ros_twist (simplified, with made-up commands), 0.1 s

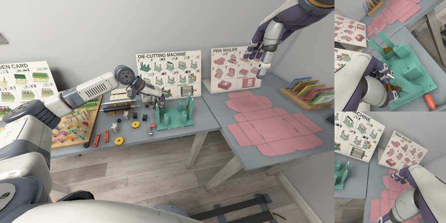R 481 -137 405, 0 0 -100, 100 0 0, 96, tips 15 -12 123, 21 106 124, 4 106 125, -13 107 122, -28 104 102. L 544 170 117, 2 -7 -100, -44 89 -7, 16, tips 15 -30 125, 22 -60 127, 4 -61 126, -12 -71 122, -28 -69 109. Base. Camera 128 19 541, 67 16 -72, 23 -97 0

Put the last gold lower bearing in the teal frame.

right_twist: {linear: {x: 0.000, y: 0.000, z: 0.000}, angular: {x: 0.00, y: 0.00, z: 0.00}}
right_gripper: {position: 0.096}
right_thumb: {thumb_x: 0.000, thumb_y: 0.000, thumb_z: 0.000}
right_index: {index_x: 0.000, index_y: 0.000, index_z: 0.000}
right_middle: {middle_x: 0.000, middle_y: 0.000, middle_z: 0.000}
right_ring: {ring_x: 0.000, ring_y: 0.000, ring_z: 0.000}
right_little: {little_x: 0.000, little_y: 0.000, little_z: 0.000}
left_twist: {linear: {x: -0.005, y: 0.000, z: -0.092}, angular: {x: 0.00, y: 0.00, z: 0.00}}
left_gripper: {position: 0.001}
left_thumb: {thumb_x: 0.000, thumb_y: 0.000, thumb_z: 0.000}
left_index: {index_x: 0.000, index_y: 0.000, index_z: 0.000}
left_middle: {middle_x: 0.000, middle_y: 0.000, middle_z: 0.000}
left_ring: {ring_x: 0.000, ring_y: 0.000, ring_z: 0.000}
left_little: {little_x: 0.000, little_y: 0.000, little_z: 0.000}
cmd_vel: {linear: {x: 0.000, y: 0.000}, angular: {z: 0.00}}
